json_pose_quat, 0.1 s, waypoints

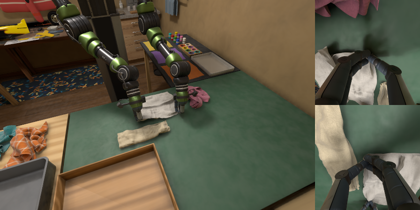R 597 55 40, 0 0 -100, -100 -3 0, 0, tips 0 -6 145, 12 1 147, -12 1 147. L 602 282 18, -12 0 -99, 98 -15 -11, 0, tips 0 9 146, 12 -2 146, -12 -3 148. Base. Camera 1090 9 600, -68 21 -70, 33 94 -4
{"right": {"position": [0.597, 0.055, 0.040], "rotation": [0.001, -0.717, 0.697, 0.000], "gripper": 0.000, "thumb": [0.000, -0.006, 0.145], "index": [0.012, 0.001, 0.147], "middle": [-0.012, 0.001, 0.147]}, "left": {"position": [0.602, 0.282, 0.018], "rotation": [0.037, -0.756, -0.652, 0.044], "gripper": 0.000, "thumb": [0.000, 0.009, 0.146], "index": [0.012, -0.002, 0.146], "middle": [-0.012, -0.003, 0.148]}, "base": [0.000, 0.000, 0.000]}

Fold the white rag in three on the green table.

{"right": {"position": [0.597, 0.056, 0.040], "thumb": [0.000, 0.020, 0.129], "index": [0.012, -0.020, 0.134], "middle": [-0.012, -0.021, 0.134]}, "left": {"position": [0.599, 0.282, 0.019], "thumb": [0.000, -0.020, 0.129], "index": [0.012, 0.017, 0.135], "middle": [-0.012, 0.021, 0.134]}}
